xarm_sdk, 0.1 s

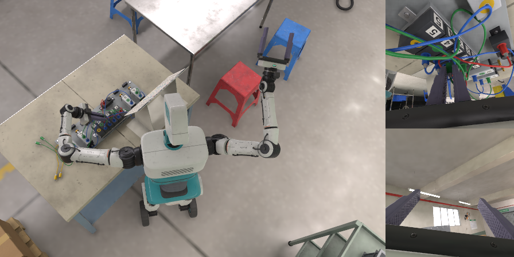R 382 -535 862, 74 -25 63, -13 -96 -23, 128. L 450 370 109, 9 -70 -71, 99 13 0, 13. Base. Camera -562 187 1995, 41 -18 -90, -19 -98 10
right.set_servo_cartesian([382.1, -534.5, 861.6, -20.6, -48.1, -172.2])
right.set_gripper_position(850)
left.set_servo_cartesian([450.3, 370.0, 109.2, -180.0, 44.7, 97.5])
left.set_gripper_position(83)
base.move(0.0, 0.0, 0.0)

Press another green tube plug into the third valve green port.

right.set_servo_cartesian([382.2, -534.5, 861.5, -20.6, -48.1, -172.2])
left.set_servo_cartesian([450.3, 370.0, 122.2, -180.0, 44.6, 97.6])
left.set_gripper_position(0)
